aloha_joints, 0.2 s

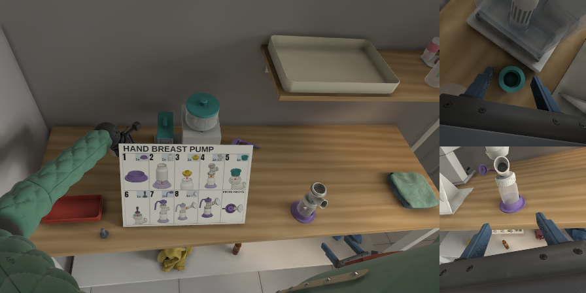R joints -55 45 -14 125 -80 -39 -69, 295 -373 83, 93 -6 -37, -6 -100 1, 80. L joints 51 32 -77 67 93 -50 118, 861 135 35, 8 -54 -84, -99 -13 0, 68. Torso joints 908. Base. Camera 117 240 1014, 55 -33 -77, -37 -92 12
[0.889, 0.552, -1.341, 1.166, 1.618, -0.865, 2.060, 0.62, -0.957, 0.778, -0.252, 2.177, -1.392, -0.681, -1.203, 0.72, 0.908, 0.000, 0.000, 0.000]

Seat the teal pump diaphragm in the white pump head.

[0.887, 0.548, -1.342, 1.162, 1.614, -0.862, 2.061, 0.62, -0.957, 0.778, -0.253, 2.177, -1.393, -0.681, -1.203, 0.72, 0.908, 0.000, 0.000, -0.001]
